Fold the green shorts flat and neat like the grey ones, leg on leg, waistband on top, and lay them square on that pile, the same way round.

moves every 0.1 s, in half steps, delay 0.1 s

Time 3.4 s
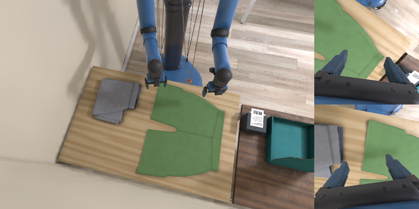C571 R493776370500600500599500512094e481741446 L576776357500600500599500512094e584736435

hold
B501500500
B505501498
B511503497
B517504495
R502502495 B521504494
B525505493
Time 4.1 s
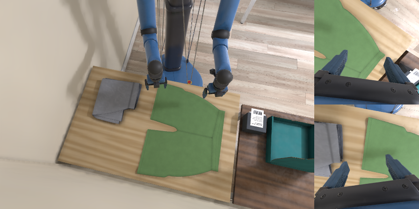C571 R493775367500600500599500511094e482741442 L576775354500600500599500511094e585736430

B529507492
B532507490
B534507490
B535507490
B536508489
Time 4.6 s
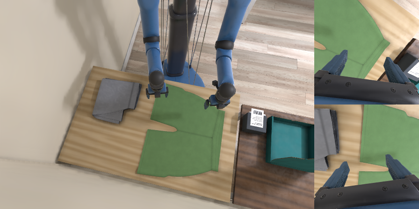C571 R495776352500600500600500508094e486741428 L578776336500600500600500508094e589736412

B535508489
B534507490
B532507491
B530506491
B526505492
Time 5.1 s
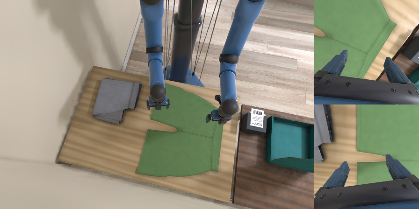C571 R496776335500600500600500504094e491741411 L578776315500600500600500504094e592736392

B521505494
B517504495
B512503496
B506501498
hold
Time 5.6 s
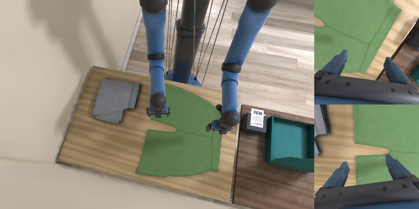C571 R496776325500600500600500502094e493741401 L578776303500600500600500502094e594736379

hold
hold
hold
hold
R503508512500492500500 L505508507500494500500
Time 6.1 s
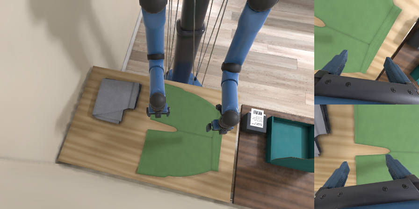C571 R496776325500600500600500502094e493741401 L578776303500600500600500502094e594736379

R504514526500486500495 L508514516500486500495
R504518537500482500500 L513518521500482500500
R504520543500478500492 L514520525500480500492
R506522547500476500500 L513522527500476500500
R506524547500474500500 L515524528500474500495
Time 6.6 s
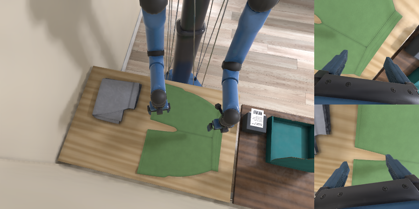C571 R497780332500600500599500515094e492741409 L580780307500600500599500514087e595738384

R506528549500472500497 L517528528500474500500
R508530553500472500493 L518530529500472500497
R507530557500470500500 L519530533500470500500
R506530560500468500496 L518530534500470500496
R507532562500468500500 L518532536500470500500
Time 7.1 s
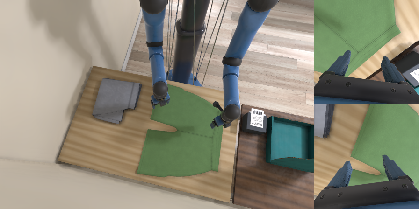C571 R499788346500600500591500541079e491740425 L585788315500600500592500540079e598740393

R507532562500468500496 L520532535500470500496
R509532561499466498500 L520532535500468500500
R509532561499466498496 L519532533500468500496
R507532562500468500500 L519532533499470498500
R506530560500470500497 L520532535499470498497
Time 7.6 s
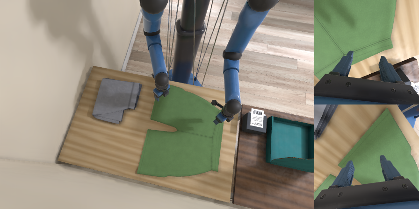C571 R501797364500600500573500568067e486734442 L591797325500600500575500566067e600741404

R507530557500470500500 L518530534500470500500
R507530555500470500497 L517530532500472500496
R506528554500472500500 L518528529500472500500
R506526549502474499497 L517526528500474500500
R507524545502476499500 L514524525500478500500
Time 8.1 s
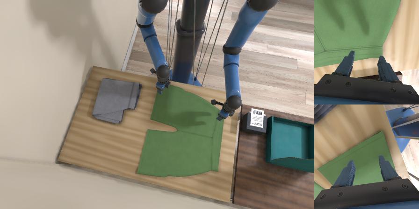C571 R503805380499600500551500586061e475728452 L596805334500600500554500584060e601741413

R505522541500478500500 L513522523500480500496
R506518536499480498500 L512518519500482500500
R504514531499484498500 L509516518500484500500
R501508519500490500500 L504510511500490500500
R500504506500496500503
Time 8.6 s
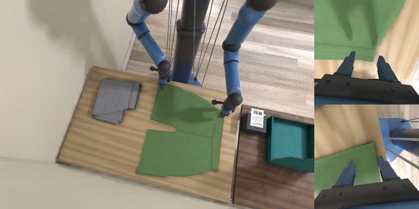C571 R505811390500600500532500595058e462724452 L599811340500600500537500593056e600741419

hold
hold
hold
R500498500500502500495
hold
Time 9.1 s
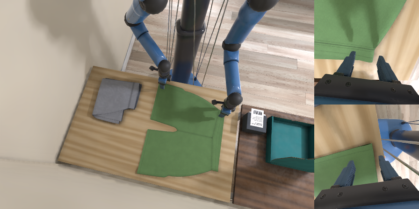C571 R505811391500600500530500595061e461724451 L599811340500600500536500593056e600741419

R500500500
hold
hold
R501514502500498500500 L503516501500498500500
R500530504 L506530504500496500500
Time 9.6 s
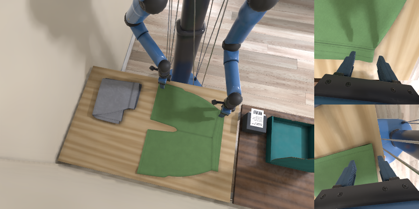C571 R505812391500600500531500595056e461724451 L599812340500600500536500593056e600741419

R500536504500498500500 L506534504500496500500
R499534503500498500500 L505532502500496500500
R499524503 L503524501
R501512502 L503514501
R500508500 L500508500
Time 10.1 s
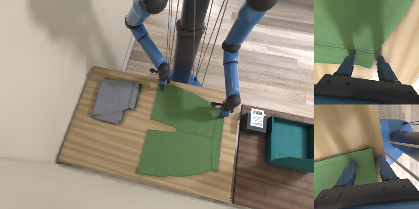C571 R504820392500600500530500596056e461725449 L601820341500600500533500595056e600741418

L500506500
R500502500
hold
hold
R500502500502500499494 L501504502502500499494
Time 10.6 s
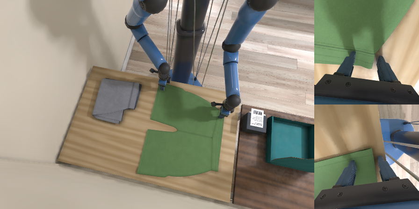C571 R504821392500600499530501596056e461725448 L601820341500600500533501595056e600741418

hold
hold
R500502500500500500504 L500504500502500499504
hold
hold
